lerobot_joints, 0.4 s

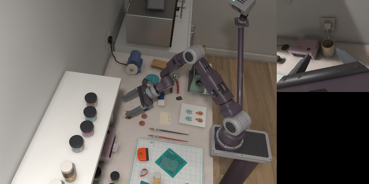R joints 44 56 9 100 102 38 23, 613 -161 164, 78 25 -58, 35 -93 7, 96. Camera 428 709 1304, 9 -65 -76, -99 -16 2
{"j1.pos": 43.9, "j2.pos": 55.8, "j3.pos": 8.8, "j4.pos": 99.6, "j5.pos": 101.8, "j6.pos": 38.0, "j7.pos": 23.3, "grip.pos": 87}

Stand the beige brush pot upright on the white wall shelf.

{"j1.pos": 40.4, "j2.pos": 66.0, "j3.pos": 9.2, "j4.pos": 92.3, "j5.pos": 119.0, "j6.pos": 36.7, "j7.pos": 17.4, "grip.pos": 87}
